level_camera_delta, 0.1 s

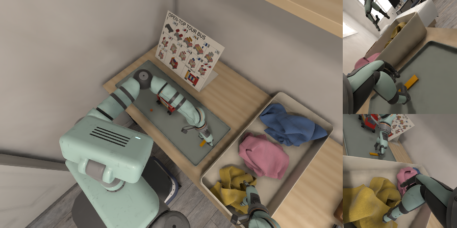R 269 763 -42, 0 100 0, 30 0 95, 53, tips 13 -5 105, 13 84 105, 5 36 62. L 145 868 204, 2 100 -2, -73 3 68, 15, tips 14 -20 91, 14 -59 92, 5 -36 62. Base. Camera 897, -4 92 39, 100 4 0

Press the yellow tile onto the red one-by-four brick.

R500500500500500500499t500501501i500500500m500500500 L499517501500500500499t500501500m500500500 B500500500
